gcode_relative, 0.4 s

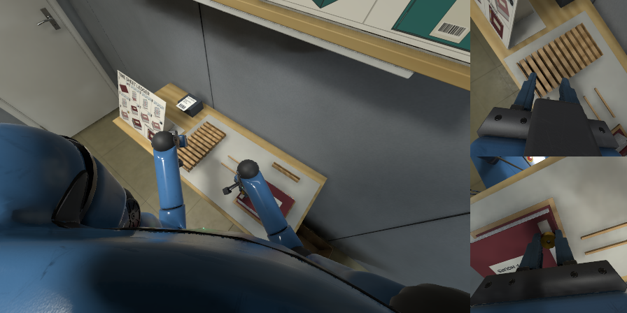R 365 54 110, 0 0 -100, 55 84 0, 25. L 467 396 220, 52 24 -82, 42 -91 0, 44. Base. Head 17 60. Camera 95 20 886, 48 14 -86, 29 -96 0

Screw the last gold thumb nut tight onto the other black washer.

T1 G91 G1 X-0.3 Y0.2 Z-0.6 A0.0 B0.0 C-5.5 S0.0
